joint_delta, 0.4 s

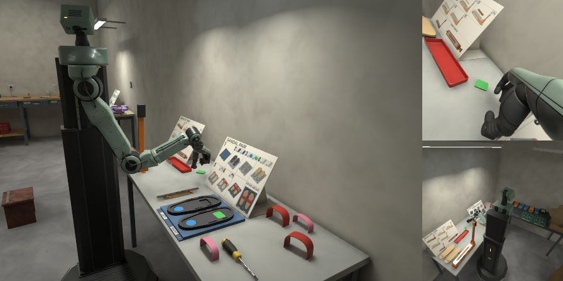R joints -74 19 100 30 -94 -33, 116 550 77, -11 -7 -99, -47 88 -1, 31, tips 21 22 130, 21 91 132, 8 52 90, -13 48 79. Torso joints 632. Base. Camera 1456 -144 644, -84 48 -26, 50 87 1

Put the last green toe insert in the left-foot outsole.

R403533390458603421501t500500500i500500500m500500500r500500499 B500500500
